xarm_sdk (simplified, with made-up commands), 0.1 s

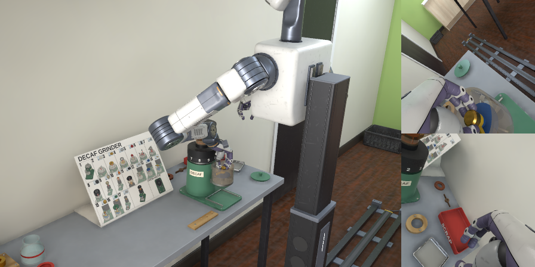R 437 -371 292, 0 0 -100, 82 57 0, 26, tips 15 26 124, 24 67 125, 7 67 125, -10 40 66, -21 39 60. L 328 -24 166, 6 -1 -100, 19 98 0, 17, tips 14 -30 124, 25 -63 125, 5 -62 125, -10 -43 56, -22 -42 51. Base. Camera -642 1353 961, 58 -73 -36, -77 -63 3
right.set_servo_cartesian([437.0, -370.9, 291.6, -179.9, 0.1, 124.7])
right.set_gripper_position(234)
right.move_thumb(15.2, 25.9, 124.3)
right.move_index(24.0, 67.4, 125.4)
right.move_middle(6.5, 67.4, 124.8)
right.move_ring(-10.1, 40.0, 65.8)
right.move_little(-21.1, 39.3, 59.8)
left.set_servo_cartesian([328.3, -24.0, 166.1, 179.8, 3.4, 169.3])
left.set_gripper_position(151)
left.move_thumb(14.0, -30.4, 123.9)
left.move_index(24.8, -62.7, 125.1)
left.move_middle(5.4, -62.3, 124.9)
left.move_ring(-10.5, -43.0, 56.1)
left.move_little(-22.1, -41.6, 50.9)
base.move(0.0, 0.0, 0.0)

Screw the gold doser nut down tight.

right.set_servo_cartesian([437.5, -371.1, 291.4, -179.9, 0.1, 124.7])
right.set_gripper_position(236)
right.move_thumb(15.2, 26.0, 124.3)
right.move_middle(6.5, 67.3, 124.8)
right.move_ring(-10.1, 40.0, 65.9)
right.move_little(-21.6, 39.2, 59.2)
left.set_servo_cartesian([328.2, -24.1, 166.1, 179.8, 3.4, 164.8])
left.set_gripper_position(22)
left.move_thumb(13.9, -64.3, 108.9)
left.move_index(20.9, -45.5, 118.8)
left.move_middle(5.4, -48.1, 117.9)
left.move_ring(-10.7, -43.3, 56.1)
left.move_little(-21.4, -40.8, 51.5)
